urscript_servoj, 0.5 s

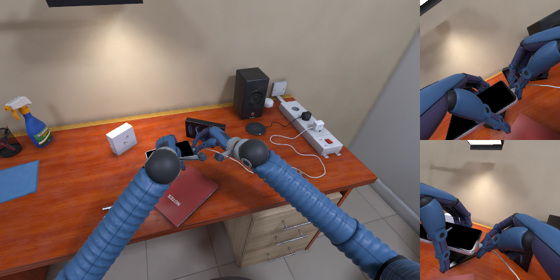R joints 14 36 -23 125 -152 43 -131, 655 -128 118, 35 62 -70, 90 -1 44, 2, tips 17 27 144, 20 49 143, 6 37 68, -9 36 57. L joints 28 13 -46 122 -11 -85 61, 639 -62 110, 37 -25 -89, -93 -15 -34, 66, tips 15 0 146, 23 -87 142, 6 -76 142, -11 -78 137. Torso joints 364. Camera 92 -25 667, 72 -20 -66, -26 -97 1
servoj([0.2434, 0.6281, -0.3983, 2.1755, -2.6473, 0.7488, -2.2882]) # right
rq_move(252) # right
set_thumb([0.017, 0.027, 0.144]) # right
set_index([0.020, 0.049, 0.143]) # right
set_middle([0.006, 0.037, 0.068]) # right
set_ring([-0.009, 0.036, 0.057]) # right
servoj([0.4809, 0.2259, -0.7971, 2.1326, -0.1957, -1.4808, 1.0632]) # left
rq_move(110) # left
set_thumb([0.015, 0.000, 0.146]) # left
set_index([0.023, -0.087, 0.142]) # left
set_middle([0.006, -0.076, 0.142]) # left
set_ring([-0.011, -0.078, 0.137]) # left
set_torso([0.364])

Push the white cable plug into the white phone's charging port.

servoj([0.2407, 0.6220, -0.3886, 2.1807, -2.6410, 0.7587, -2.2981]) # right
rq_move(255) # right
set_thumb([0.019, 0.045, 0.143]) # right
set_index([0.018, 0.030, 0.133]) # right
set_middle([0.007, 0.037, 0.066]) # right
servoj([0.4815, 0.2259, -0.7974, 2.1332, -0.1960, -1.4824, 1.0621]) # left
rq_move(131) # left
set_thumb([0.016, -0.025, 0.148]) # left
set_index([0.021, -0.058, 0.137]) # left
set_middle([0.006, -0.074, 0.141]) # left
set_ring([-0.011, -0.076, 0.137]) # left
